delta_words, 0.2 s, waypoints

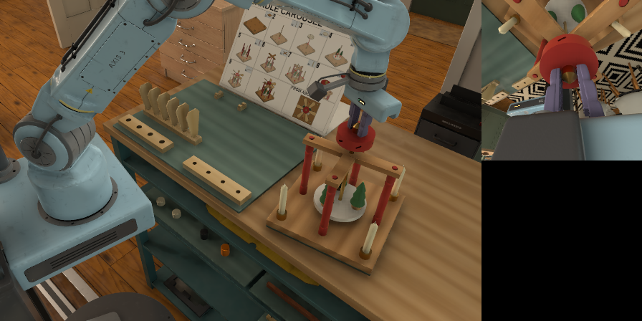R 224 458 644, 0 100 0, 45 0 -89, 19. Base. Camera 710, 1 65 76, 100 -1 0

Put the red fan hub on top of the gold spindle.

R down 1 open 8
